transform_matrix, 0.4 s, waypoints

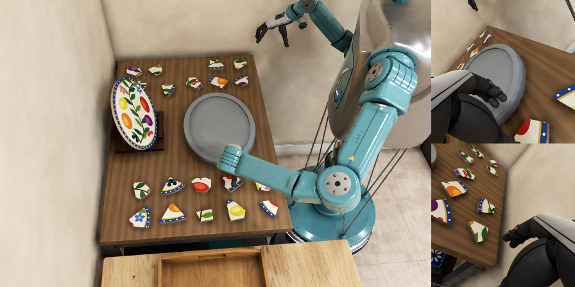R 399 -290 118, 0 0 -100, 100 0 0, 96, tips 15 -12 123, 21 106 124, 4 106 125. L 412 342 78, 1 0 -100, -24 97 0, 84, tips 15 3 125, 24 -95 125, 6 -97 125. Base. Camera 300 1051 1107, 15 -61 -78, -97 -26 2
right matrix: -0.004 1.000 0.001 0.399 1.000 0.004 0.001 -0.290 0.001 0.001 -1.000 0.118; gripper: 0.096; thumb: 0.015 -0.012 0.123; index: 0.021 0.106 0.124; middle: 0.004 0.106 0.125
left matrix: -0.970 -0.245 0.005 0.412 -0.245 0.970 -0.001 0.342 -0.005 -0.002 -1.000 0.078; gripper: 0.084; thumb: 0.015 0.003 0.125; index: 0.024 -0.095 0.125; middle: 0.006 -0.097 0.125
base: 0.000 0.000 0.000

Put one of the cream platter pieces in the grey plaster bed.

left matrix: -1.000 0.031 0.003 0.413 0.031 1.000 0.003 0.345 -0.003 0.003 -1.000 0.066; gripper: 0.082; index: 0.024 -0.094 0.126; middle: 0.006 -0.093 0.125
